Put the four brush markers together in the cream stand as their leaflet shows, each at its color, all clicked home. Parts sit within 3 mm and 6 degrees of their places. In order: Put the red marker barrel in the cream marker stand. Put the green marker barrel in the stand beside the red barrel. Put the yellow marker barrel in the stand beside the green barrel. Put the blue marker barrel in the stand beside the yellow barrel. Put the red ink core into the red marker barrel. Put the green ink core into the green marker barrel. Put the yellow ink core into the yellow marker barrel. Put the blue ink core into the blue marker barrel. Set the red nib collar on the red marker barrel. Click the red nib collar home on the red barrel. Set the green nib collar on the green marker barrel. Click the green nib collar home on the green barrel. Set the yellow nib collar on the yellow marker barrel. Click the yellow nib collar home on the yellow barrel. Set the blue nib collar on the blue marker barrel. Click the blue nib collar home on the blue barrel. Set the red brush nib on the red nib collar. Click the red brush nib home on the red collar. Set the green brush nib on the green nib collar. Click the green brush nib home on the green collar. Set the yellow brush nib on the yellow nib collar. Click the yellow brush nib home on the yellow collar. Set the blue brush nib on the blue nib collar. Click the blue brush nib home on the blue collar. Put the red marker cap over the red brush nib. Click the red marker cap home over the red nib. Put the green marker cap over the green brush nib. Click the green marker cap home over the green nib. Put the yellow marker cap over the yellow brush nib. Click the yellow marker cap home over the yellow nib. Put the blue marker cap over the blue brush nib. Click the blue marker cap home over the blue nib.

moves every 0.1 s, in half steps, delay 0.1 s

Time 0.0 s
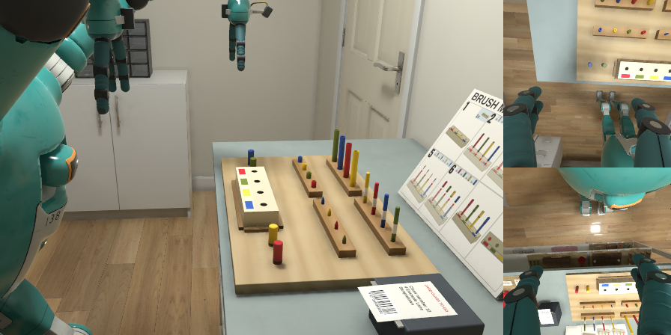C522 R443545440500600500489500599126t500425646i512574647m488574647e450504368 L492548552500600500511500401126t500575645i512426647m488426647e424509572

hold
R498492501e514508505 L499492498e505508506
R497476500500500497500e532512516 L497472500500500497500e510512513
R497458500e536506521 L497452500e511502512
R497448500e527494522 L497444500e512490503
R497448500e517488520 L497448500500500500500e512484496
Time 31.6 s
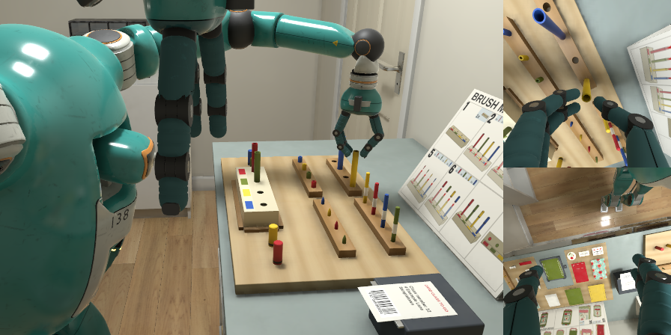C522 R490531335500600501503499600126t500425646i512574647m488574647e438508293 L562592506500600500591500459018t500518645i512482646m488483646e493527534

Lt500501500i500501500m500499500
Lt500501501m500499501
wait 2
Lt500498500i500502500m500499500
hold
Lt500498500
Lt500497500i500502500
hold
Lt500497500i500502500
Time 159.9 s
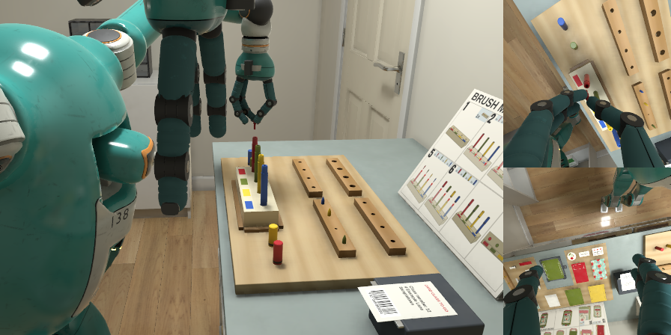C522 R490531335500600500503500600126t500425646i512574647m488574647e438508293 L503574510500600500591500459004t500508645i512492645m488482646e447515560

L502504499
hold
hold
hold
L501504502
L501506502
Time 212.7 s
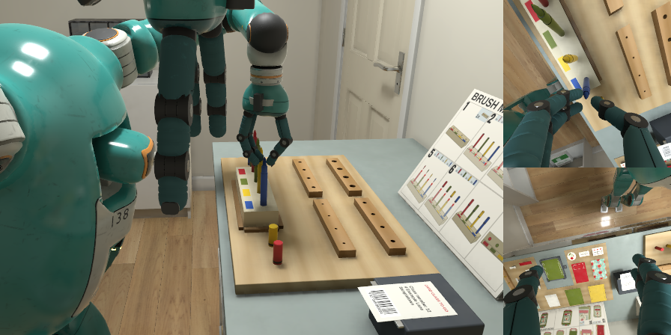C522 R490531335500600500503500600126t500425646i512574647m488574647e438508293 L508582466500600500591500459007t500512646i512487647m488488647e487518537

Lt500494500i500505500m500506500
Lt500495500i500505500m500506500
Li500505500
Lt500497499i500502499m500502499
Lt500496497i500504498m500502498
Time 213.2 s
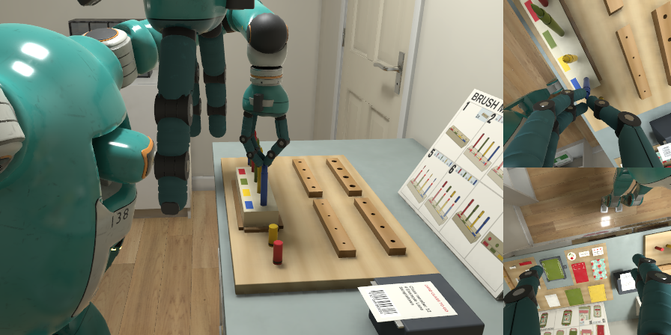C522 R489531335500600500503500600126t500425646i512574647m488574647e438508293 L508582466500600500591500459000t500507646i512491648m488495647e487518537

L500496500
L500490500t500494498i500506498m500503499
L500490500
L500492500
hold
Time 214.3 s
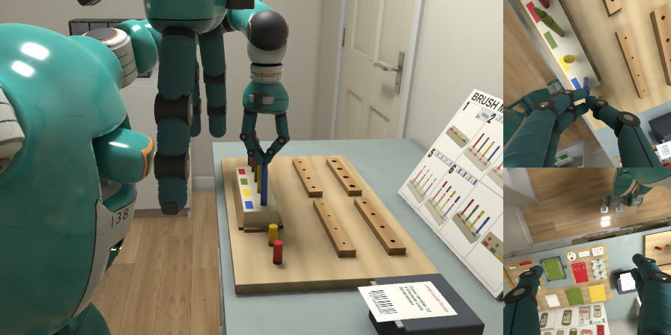C522 R490531335500600500503500600126t500425646i512574647m488574647e438508293 L508581466500600500591500459000t500507646i512491648m488496646e487518538

Lt500503500i500496500m500495500
L500500500t500509499i500492499m500491500
L500498500t500516499i500486499m500484500
L500494500t500515499m500484500
L500488500i500492500
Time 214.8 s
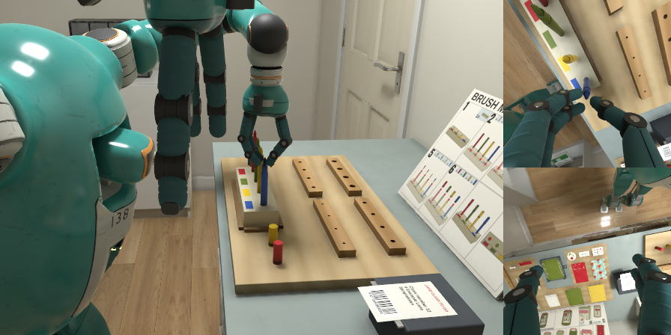C522 R490531335500600500503500600126t500425646i512574647m488574647e438508293 L508582466500600500591500459019t500519645i512481647m488485646e487518538

L500480497
L502474489
L503472478
L509488456
L514508432
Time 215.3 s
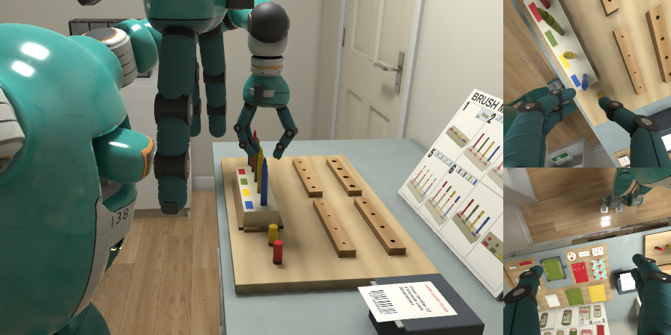C522 R489531335500600500503500600126t500425646i512574647m488574647e438508293 L509576463500600500591500459033t500526645i512476647m488476646e490516533

L517524422e551508432
L515530424e546508431
L513536428e541514432
L513542430
L514548435
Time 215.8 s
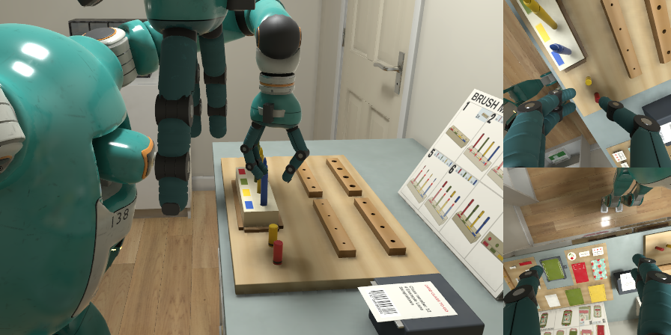C522 R490531335500600500503500600126t500425646i512574647m488574647e438508293 L513583443500600500591500459033t500526645i512476647m488476646e503520514

L511552442
L508552457
L505548474
L503540488
L502530496
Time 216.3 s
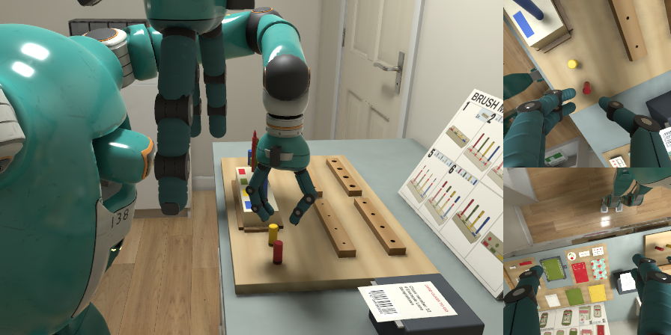C522 R490531335500600500503500600126t500425646i512574647m488574647e438508293 L515597431500600500591500459033t500526645i512476647m488476646e508528503

L500520500
L500512500
L500506500
hold
hold
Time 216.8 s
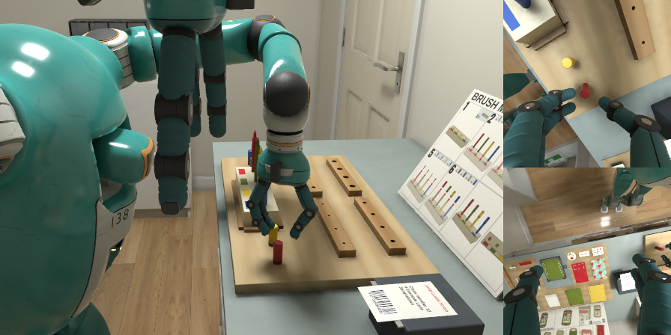C522 R490531335500600500503500600126t500425646i512574647m488574647e438508293 L515601430500600500591500459033t500526645i512476647m488476646e508530503

hold
L498516501t500496500i500505500m500504500
L497530500
L497532500t500496500i500505500m500504500
L500526500t500496500i500505500m500504500
L500518500t500496500i500505500m500504500
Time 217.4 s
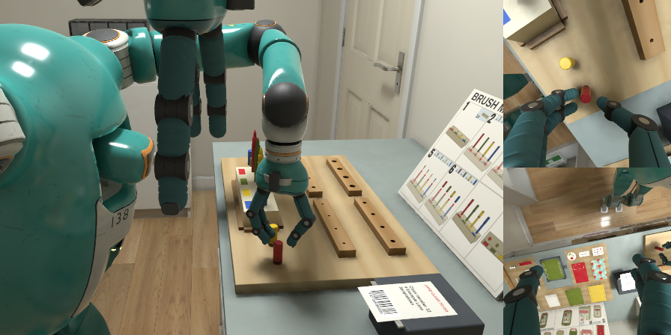C522 R490531335500600500503500600126t500425646i512574647m488574647e438508293 L515606431500600500591500459025t500522645i512480647m488480646e508533503

L500512500t500496500i500505500m500504500
Lt500496500i500505500m500504500
Lt500496500i500505500m500504500
Lt500496500i500505500m500504500
Lt500496500i500505500m500504500
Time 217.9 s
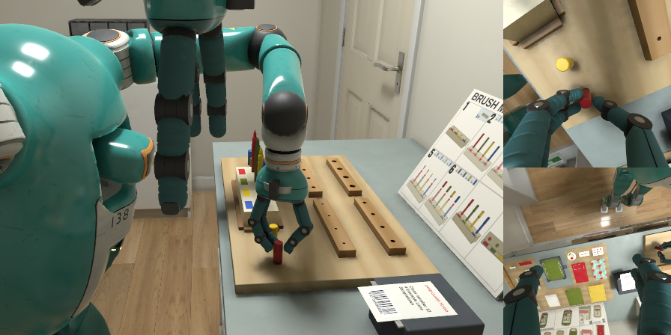C522 R490531335500600500503500600126t500425646i512574647m488574647e438508293 L515608431500600500591500459013t500516645i512487647m488485646e508534503

Lt500496501i500505500m500504501
Lt500501500i500501499m500505500
Lt500498499i500502499m500501499
Lt500495497i500504498m500503498
L500500500t500492497i500505498
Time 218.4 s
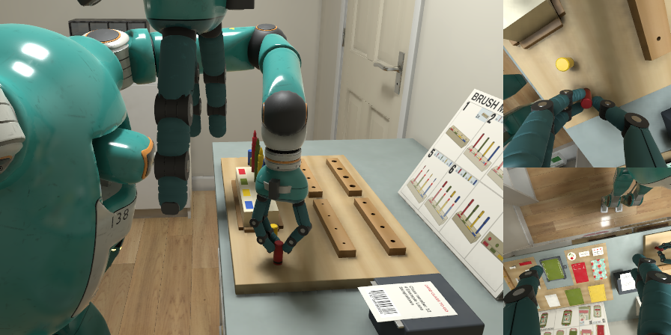C522 R490531335500600500503500600126t500425646i512574647m488574647e438508293 L515608431500600500591500459009t500515646i512490647m488488647e508534503

L500492500t500494498
L500482500
L500470500m500504498
L500458500
L499442506t500495498e493460508
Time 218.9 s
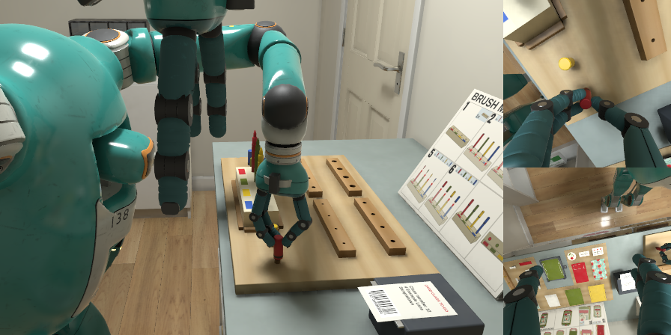C522 R490531335500600500503500600126t500425646i512574647m488574647e438508293 L515604431500600500591500459007t500513645i512490646m488488646e508531503

L498430517
L495422534
L493420550
L492424563
L490432573t500494498i500506498m500505499
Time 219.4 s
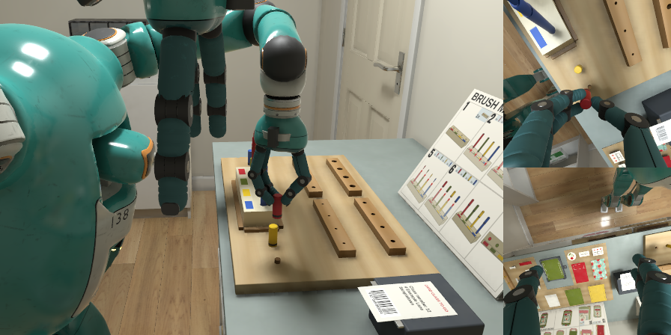C522 R490531335500600501503499600126t500425646i512574647m488574647e438508293 L514584439501600500591499459007t500513645i512490646m488488646e502519515

L488442581t500493497m500505498
L489450586t500492497m500506498
L489456588i500506498
L488460591e436482571
L487464592e428484571
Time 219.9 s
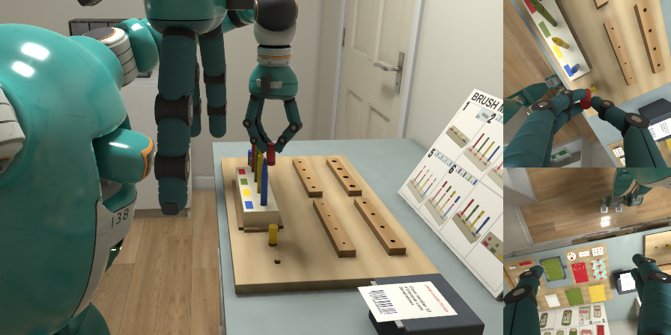C522 R490531335500600501503499600126t500425646i512574647m488574647e438508293 L510569462501600500591499459006t500513645i512491647m488488646e487513535

L488468594e426488565
L488476597
L488478597
L486484598
L487490600
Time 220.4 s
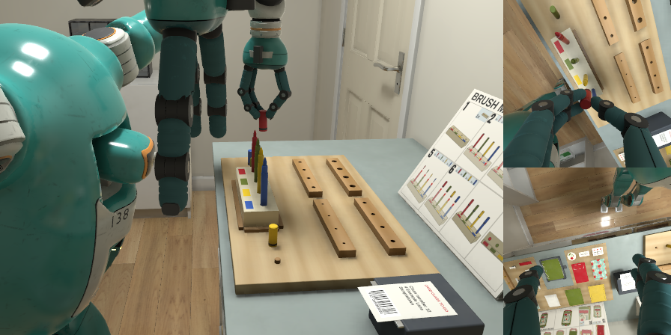C522 R490531335500600501503499600126t500425646i512574647m488574647e438508293 L507562488500600500591499459006t500513645i512491647m488488646e465512552

L488496594
L489506586
L492518566
L494528545
L497530522
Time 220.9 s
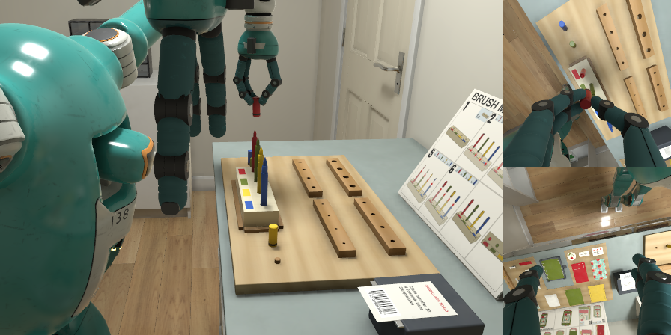C522 R489531335500600501503499600126t500425646i512574647m488574647e438508293 L504563510500600500591500459006t500513645i512491647m488488646e448514559

L499528506
L502520499
L502512499
L500506500
L500504500
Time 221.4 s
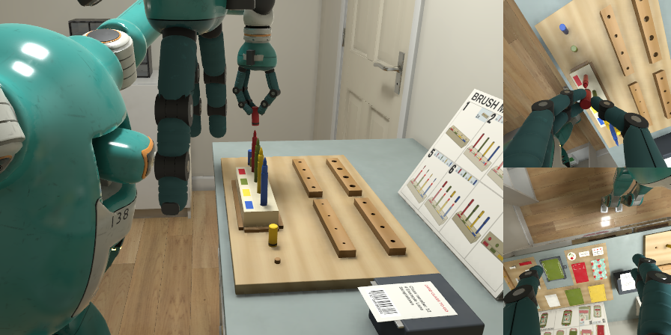C522 R490531335500600500503500600126t500425646i512574647m488574647e438508293 L504569512500600500591500459006t500513645i512491647m488488646e447515560

hold
hold
hold
L500502503
L498504507
L498506507
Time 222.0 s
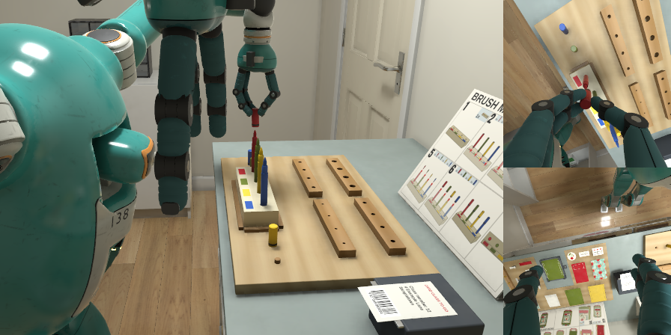C522 R490531335500600500503500600126t500425646i512574647m488574647e438508293 L504570512500600500591500459006t500513645i512491647m488488646e447515560

L498506504
L498510501
L500514500
L500516500
L500516500
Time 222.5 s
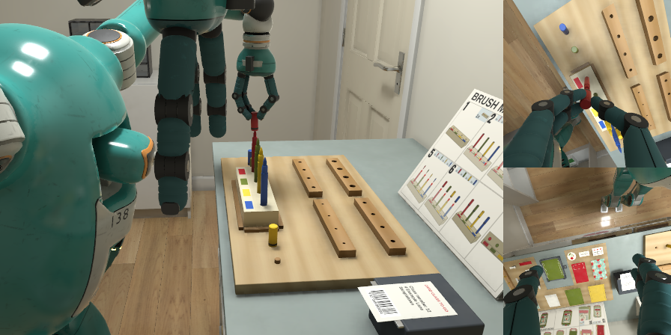C522 R490531335500600500503500600126t500425646i512574647m488574647e438508293 L503573513500600500591500459006t500513645i512491647m488488646e446515560

L500516500
L500514500
L500514500
L500516500
L500518500
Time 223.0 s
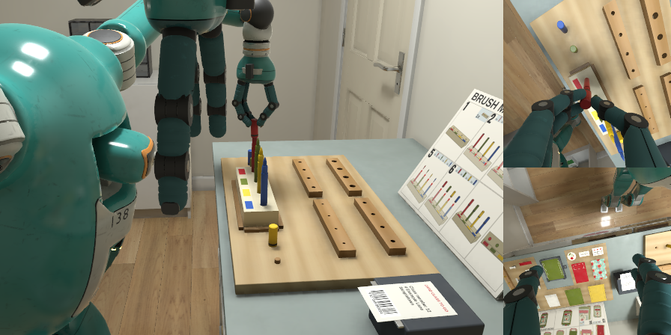C522 R490531335500600500503500600126t500425646i512574647m488574647e438508293 L503577513500600500591500459006t500513645i512491647m488488646e446516560

L503518500
L503514500
L501510502
L500504500
hold
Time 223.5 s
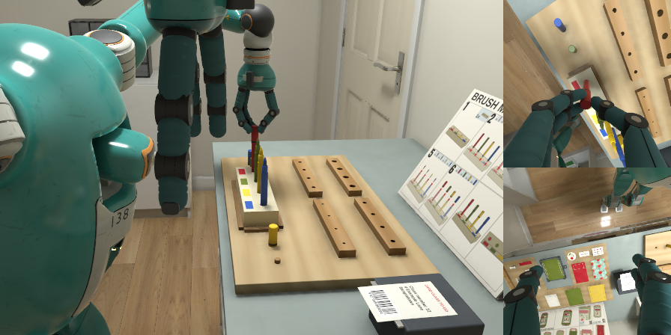C522 R489531335500600500503500600126t500425646i512574647m488574647e438508293 L504580513500600500591500459006t500513645i512491647m488488646e447516560

hold
hold
Lt500496499i500503499m500503499
L500500500t500499500i500501500m500501500
Lt500502500i500498500m500498500
L500498500t500503500i500497500m500497500
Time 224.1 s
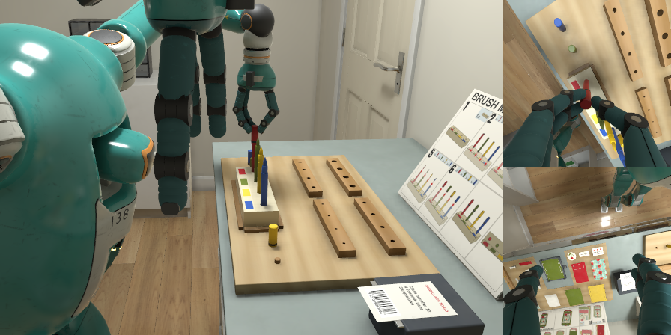C522 R490531335500600500503500600126t500425646i512574647m488574647e438508293 L504580513500600500591500459008t500514645i512490647m488488646e447516560

Lt500504500i500496500m500496500
L500494500t500508500i500488500m500491500
L500486500
L498478501t500506500
L492476503
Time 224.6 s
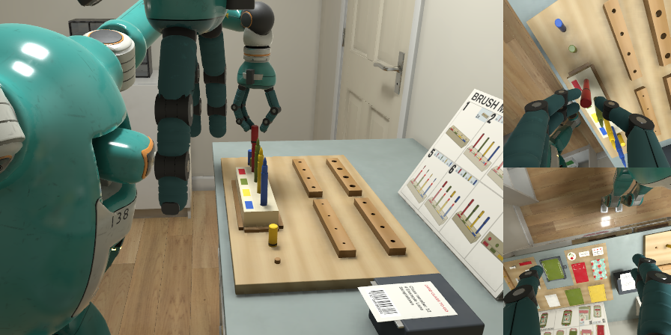C522 R490531335500600500503500600126t500425646i512574647m488574647e438508293 L504578513500600500591500459025t500522645i512480647m488479646e446516560

L485480506
L474488509
L471498512
L480504507
L492508503
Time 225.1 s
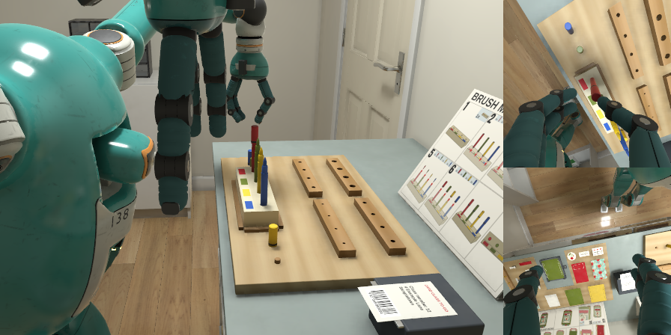C522 R489531335500600500503500600126t500425646i512574647m488574647e438508293 L498574515500600500591500459029t500524645i512477647m488478646e439514561

L498512501
L501514502
L498516501
L497522502
L495524504t500502501
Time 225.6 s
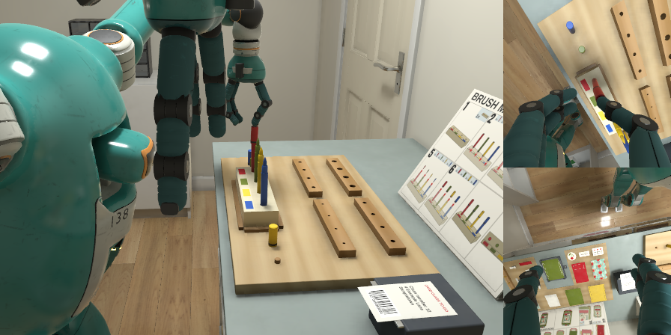C522 R489531335500600501503499600126t500425646i512574647m488574647e438508293 L498576515501600500591499459027t500522644i512477647m488478646e439514561

L495526504t500504502
L495526504t500505503
Lt500507504
L497516502t500508505
L498508501t500509505
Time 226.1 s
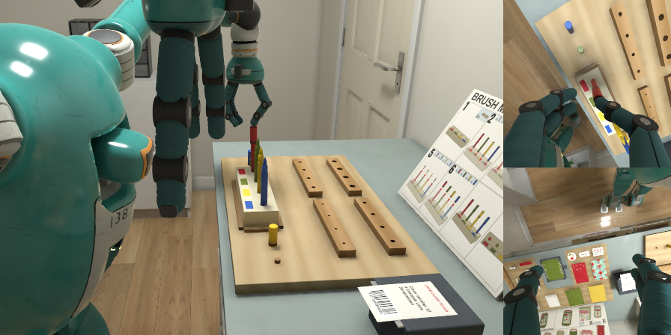C522 R489531335500600501503499600126t500425646i512574647m488574647e438508293 L498577515503600499591497459026t500520643i512477647m488478646e438514561

L500498500
L502490499t500507504
L511490494t500504502
L522492489t500499500
L526496488t500496498
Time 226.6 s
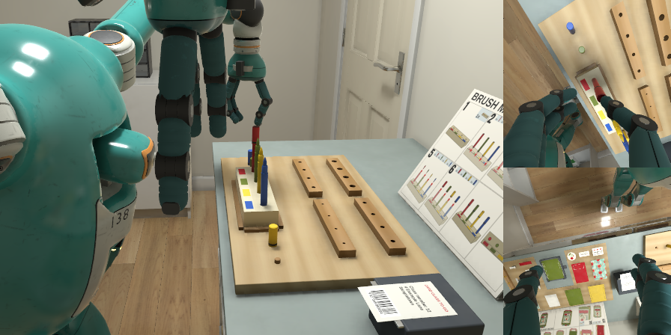C522 R489531335500600500503500600126t500425646i512574647m488574647e438508293 L499575515500600500591500459035t500529648i512477647m488478646e442515561

L526500488t500495497
L517502492
hold
hold
hold
